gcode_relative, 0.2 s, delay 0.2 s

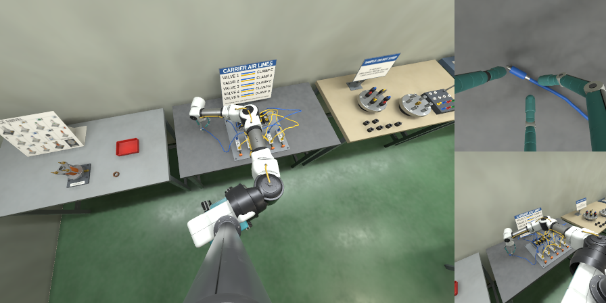R 678 -153 43, 3 2 -100, -88 -47 -4, 45, tips 0 -47 200, 17 10 199, -17 10 200. Base. Head -28 69. Camera 28 -33 1140, 32 -16 -93, -46 -89 0

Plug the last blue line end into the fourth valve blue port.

G91 G1 X0.0 Y0.0 Z0.0 A0.0 B0.0 C0.0 S45.0
